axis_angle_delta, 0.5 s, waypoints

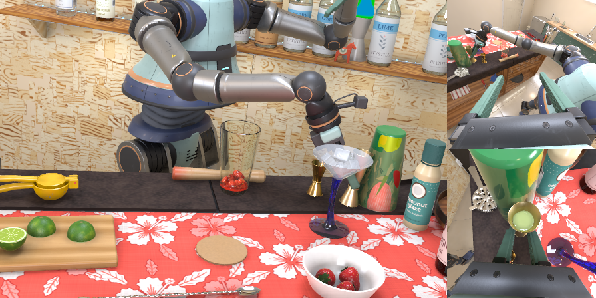R 686 -266 63, 45 30 -84, 53 -85 -1, 24. L 352 83 353, -5 -89 -45, -94 -11 32, 80. Camera 1097 -1381 576, -52 77 -38, 80 59 10

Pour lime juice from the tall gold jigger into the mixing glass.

right position: -1.0 -0.6 5.0; rotation: 0.16 -0.22 -0.96 0.2; gripper: 0.0
left position: 0.0 0.1 0.0
